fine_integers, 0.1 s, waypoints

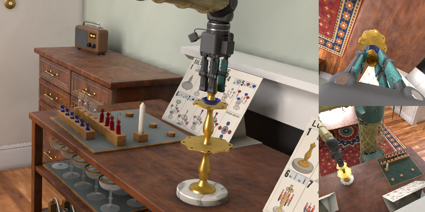R 743 -557 336, -1 0 -100, 96 26 -1, 26. Base. Camera -111 -1728 657, 49 83 -26, 87 -49 7
74295,-55688,33630,-19021,-24946,73,2625,0,0,0

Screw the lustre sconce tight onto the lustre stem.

74295,-55651,33539,-19015,-24943,54,0,3,1,4
